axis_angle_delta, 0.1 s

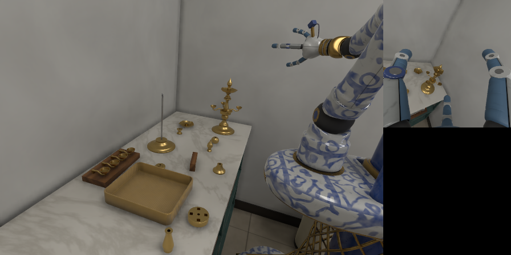R 195 -316 548, 73 -68 -7, -68 -73 -2, 142, tips 0 -82 147, 71 41 147, -71 41 147. Base. Camera 365 734 555, 19 -90 -39, -97 -24 7

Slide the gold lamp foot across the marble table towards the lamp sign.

position: -0.1 -0.1 0.0; rotation: 0.68 -0.60 -0.42 0.1
base: 3.1 -0.7 -4.9
